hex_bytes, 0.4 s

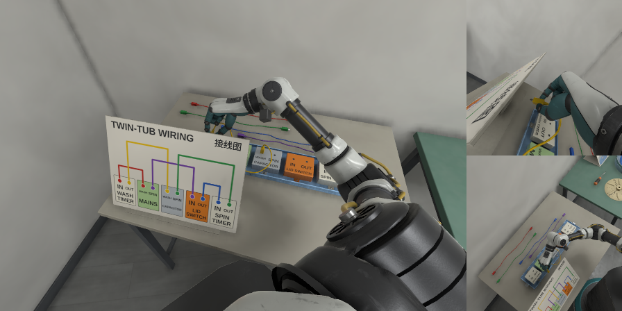R -65 468 478, -44 89 -12, -89 -41 20, 3, tips 17 33 124, 16 57 126, 7 44 67, -10 42 59, -21 40 53. Base. Camera 677, 0 77 64, 100 0 0

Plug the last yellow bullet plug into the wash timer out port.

7A87F98248087A4718FE8800800800800800800800800800800800800800800800800800800
